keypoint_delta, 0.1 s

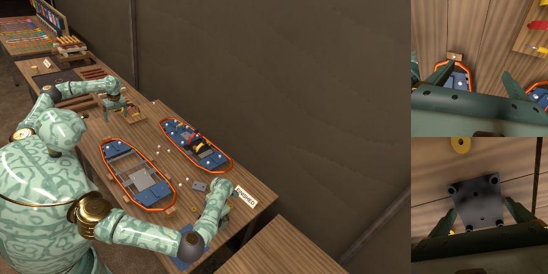R 164 995 670, 0 100 0, 64 0 -77, 106. L -400 877 1198, 0 100 0, 74 0 67, 102. Base. Camera 1829, 8 62 78, 99 -12 0

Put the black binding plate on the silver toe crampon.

R499501501528500468477499530 L500500500 B500500500
